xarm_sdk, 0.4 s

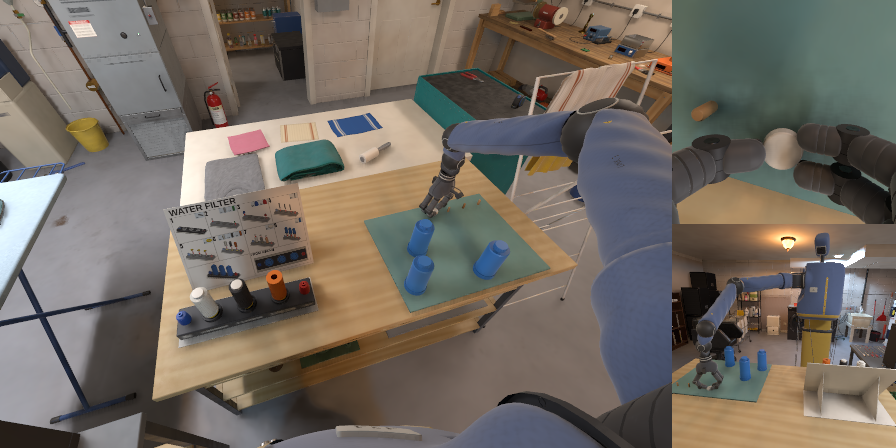R 896 -559 24, 0 0 -100, -42 91 0, 21, tips 0 -25 159, 15 18 160, -15 18 160. Head -9 48. Camera 137 -21 878, 66 -10 -75, -16 -99 0
arm.set_servo_cartesian([896.3, -559.2, 24.5, 180.0, 0.2, -155.4])
arm.set_gripper_position(116)
arm.move_thumb(0.0, -25.0, 158.7)
arm.move_index(15.2, 18.5, 160.2)
arm.move_middle(-15.2, 18.4, 160.2)
head.move(-9.2, 47.8)

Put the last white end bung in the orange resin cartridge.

arm.set_servo_cartesian([896.0, -558.9, 27.7, 180.0, 0.2, -155.4])
arm.set_gripper_position(32)
arm.move_thumb(0.0, -22.7, 158.1)
arm.move_index(15.2, 17.3, 159.4)
arm.move_middle(-15.2, 15.3, 159.2)
head.move(-9.1, 47.8)
